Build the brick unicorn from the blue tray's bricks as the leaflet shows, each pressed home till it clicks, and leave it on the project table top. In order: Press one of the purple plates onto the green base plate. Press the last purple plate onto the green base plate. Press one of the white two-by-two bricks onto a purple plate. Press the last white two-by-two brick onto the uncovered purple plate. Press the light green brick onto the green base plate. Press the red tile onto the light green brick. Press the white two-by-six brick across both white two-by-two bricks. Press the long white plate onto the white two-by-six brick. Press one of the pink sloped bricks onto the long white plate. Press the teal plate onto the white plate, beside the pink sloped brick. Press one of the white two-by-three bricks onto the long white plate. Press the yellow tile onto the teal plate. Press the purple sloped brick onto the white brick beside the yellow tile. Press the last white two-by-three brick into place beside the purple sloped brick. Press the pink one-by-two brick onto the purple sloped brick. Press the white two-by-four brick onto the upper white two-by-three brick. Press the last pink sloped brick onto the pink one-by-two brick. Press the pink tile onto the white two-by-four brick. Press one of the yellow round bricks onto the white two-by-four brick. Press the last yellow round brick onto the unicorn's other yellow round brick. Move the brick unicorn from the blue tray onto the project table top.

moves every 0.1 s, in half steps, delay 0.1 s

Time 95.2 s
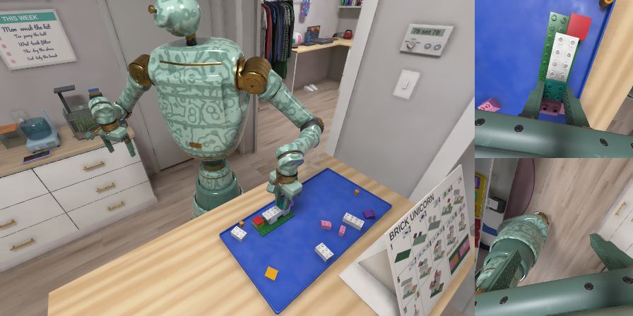C537 R365637448501600502405501532110e350610509 L536655385498600499444499583030e576610444

hold
L501514498
L501520498
L501522498
L502522499
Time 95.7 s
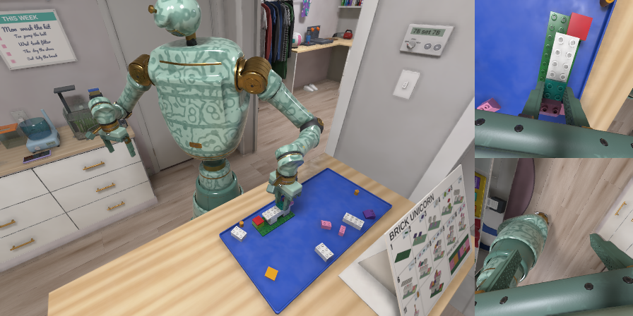C537 R365637448501600502405501532110e350610509 L536655385498600499444499583030e576610444

L502524499
hold
hold
L501514498e495508510
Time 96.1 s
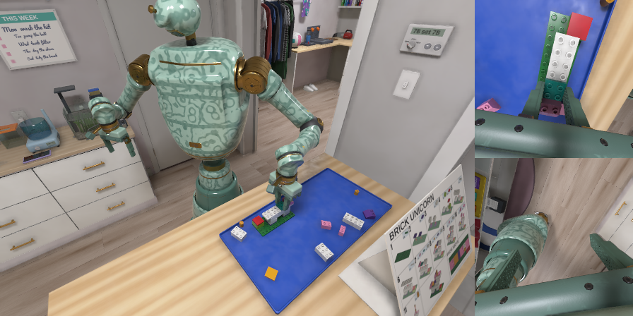C537 R365637448502600502405501532110e350610509 L536656385498600499444499583030e576610444

L501508498500500500511
hold
L501506498
hold
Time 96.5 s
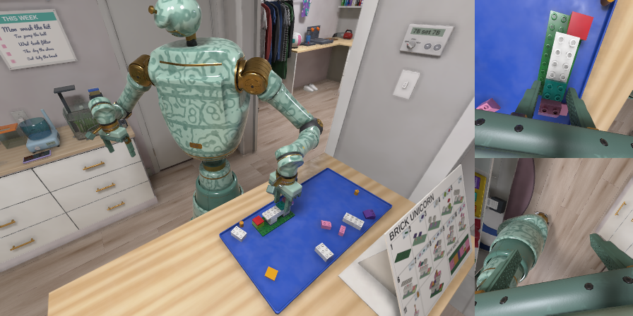C537 R366637448501600502405501532110e350610509 L536656385498600499444499583041e575611445

L503500495
L503488495
L506474492500496500500
L522466470502480501500
